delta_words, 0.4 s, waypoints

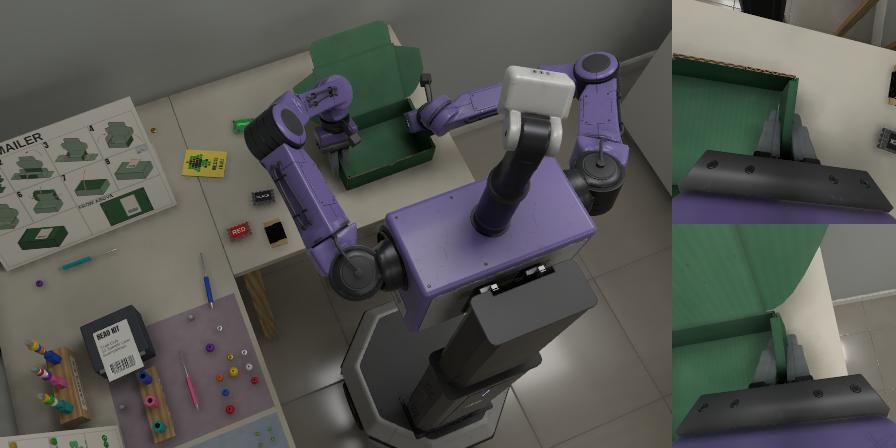R 200 1491 954, -21 84 50, 93 0 38, 13. L 15 1487 806, 10 90 -43, -94 -6 -35, 15. Base. Camera 2321, 0 91 40, 100 0 0

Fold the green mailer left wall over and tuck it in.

R left 1 down 5 away 3 tipaway 2 close 4 L right 5 down 10 near 7 tipnear 7 ccw 2 tipright 7 close 5
